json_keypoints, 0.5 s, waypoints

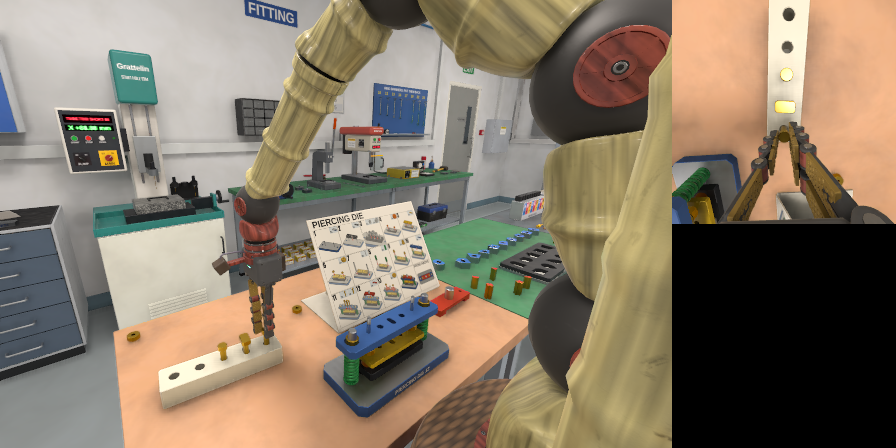R 525 191 85, 1 0 -100, 99 12 1, 16. Base. Camera -43 337 496, 83 -47 -29, -49 -87 1
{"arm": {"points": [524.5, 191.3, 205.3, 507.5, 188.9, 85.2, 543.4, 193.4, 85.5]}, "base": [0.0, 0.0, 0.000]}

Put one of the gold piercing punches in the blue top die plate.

{"arm": {"points": [513.0, 176.9, 273.4, 504.2, 175.6, 153.3, 524.1, 178.1, 153.5]}}
